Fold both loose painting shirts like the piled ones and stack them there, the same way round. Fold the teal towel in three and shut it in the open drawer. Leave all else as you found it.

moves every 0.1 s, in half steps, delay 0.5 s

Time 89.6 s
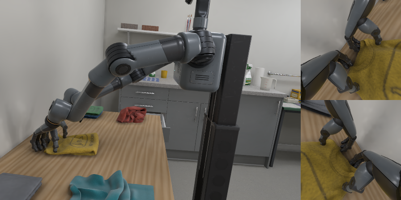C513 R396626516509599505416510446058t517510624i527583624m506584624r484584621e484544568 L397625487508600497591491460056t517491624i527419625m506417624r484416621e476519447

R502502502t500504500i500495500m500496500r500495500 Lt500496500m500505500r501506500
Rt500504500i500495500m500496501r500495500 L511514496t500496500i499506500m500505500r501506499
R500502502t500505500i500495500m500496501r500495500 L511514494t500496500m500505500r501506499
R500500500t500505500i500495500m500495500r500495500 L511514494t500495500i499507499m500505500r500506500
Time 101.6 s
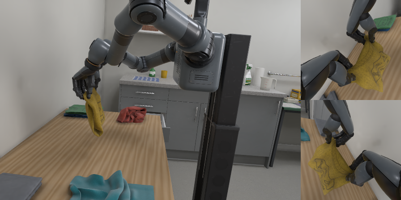C513 R434562529508600505414510450002t516534624i524551625m506552626r487548621e493534616 L435562496509599496590490457003t516465623i524444625m506448626r487452621e496478416

L497490508
hold
L498500500500500502500
R500498500
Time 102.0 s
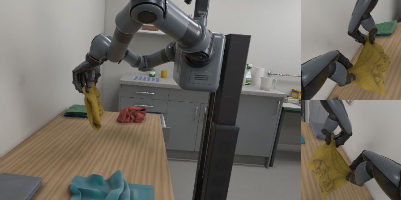C513 R432557533502600501413503451002t516534624i524552625m506552626r487548621e495532620 L433557500502600499589498455003t516465623i524444625m506448626r487452621e497477415

hold
hold
B500500498
B500500493
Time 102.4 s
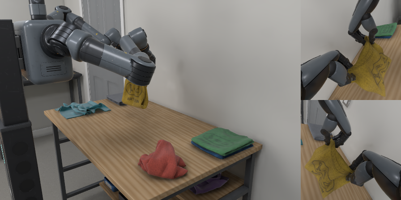C517 R493566585499600500544500590002t516534624i524552625m506552626r487548621e490543476 L474566611499600500401499486003t516465623i524444625m506448626r487452621e371488644

B500500484
B500500475
R503500497501500499500 B500500466
L501500496 B500500460
